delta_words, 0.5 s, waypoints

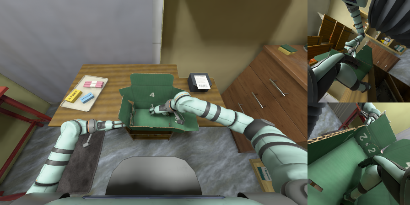R 31 544 263, -1 99 16, -99 -2 10, 81, tips 13 -9 102, 18 84 106, 3 90 105. L -172 526 186, 57 78 27, -80 60 -4, 55, tips 13 -6 104, 18 -73 105, 3 -72 105. Base. Head 0 48. Camera 1318, 0 84 54, 100 0 0

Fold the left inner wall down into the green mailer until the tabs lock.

R right 1 down 9 tipright 1 close 12t500503501i503490502m500500500 L right 12 up 29 away 24 tipnear 9 cw 12 tipright 7 open 2t500500500i500500500m501497501 B500500500
